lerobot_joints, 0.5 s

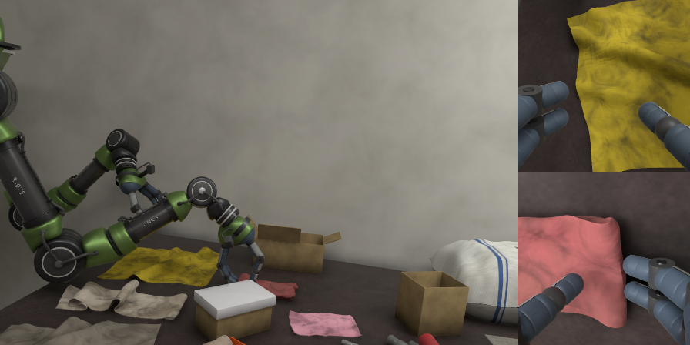R joints 13 19 103 -21 -73 -157, 629 -401 30, 18 -14 -97, -76 61 -22, 31, tips 0 -25 146, 12 23 147, -12 23 147. L joints -28 17 121 44 -111 80, 504 -93 120, 51 -35 -79, -72 -67 -17, 54, tips 0 36 146, 12 -35 147, -12 -35 147. Torso joints 346. Camera 80 -1264 444, 55 83 -14, 84 -54 8
{"right_j1.pos": 13.2, "right_j2.pos": 18.6, "right_j3.pos": 103.3, "right_j4.pos": -20.8, "right_j5.pos": -72.7, "right_j6.pos": -157.4, "right_grip.pos": 24, "right_thumb_x.pos": 0.0, "right_thumb_y.pos": -24.6, "right_thumb_z.pos": 145.8, "right_index_x.pos": 11.5, "right_index_y.pos": 23.4, "right_index_z.pos": 147.0, "right_middle_x.pos": -11.5, "right_middle_y.pos": 23.3, "right_middle_z.pos": 147.0, "left_j1.pos": -27.7, "left_j2.pos": 17.2, "left_j3.pos": 120.5, "left_j4.pos": 44.1, "left_j5.pos": -110.5, "left_j6.pos": 80.4, "left_grip.pos": 43, "left_thumb_x.pos": 0.0, "left_thumb_y.pos": 36.3, "left_thumb_z.pos": 145.7, "left_index_x.pos": 11.5, "left_index_y.pos": -35.3, "left_index_z.pos": 146.6, "left_middle_x.pos": -11.5, "left_middle_y.pos": -35.2, "left_middle_z.pos": 146.6, "t1.pos": 346.1}

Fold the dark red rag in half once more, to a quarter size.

{"right_j1.pos": 13.2, "right_j2.pos": 26.9, "right_j3.pos": 102.7, "right_j4.pos": -19.3, "right_j5.pos": -89.2, "right_j6.pos": -162.2, "right_grip.pos": 35, "right_thumb_x.pos": 0.0, "right_thumb_y.pos": -30.9, "right_thumb_z.pos": 145.8, "right_index_x.pos": 11.5, "right_index_y.pos": 29.7, "right_index_z.pos": 146.9, "right_middle_x.pos": -11.5, "right_middle_y.pos": 29.9, "right_middle_z.pos": 147.0, "left_j1.pos": -27.7, "left_j2.pos": 17.2, "left_j3.pos": 120.5, "left_j4.pos": 44.1, "left_j5.pos": -110.5, "left_j6.pos": 80.4, "left_grip.pos": 44, "left_thumb_x.pos": 0.0, "left_thumb_y.pos": 37.0, "left_thumb_z.pos": 145.7, "left_index_x.pos": 11.5, "left_index_y.pos": -35.7, "left_index_z.pos": 146.7, "left_middle_x.pos": -11.5, "left_middle_y.pos": -35.9, "left_middle_z.pos": 146.6, "t1.pos": 346.2}
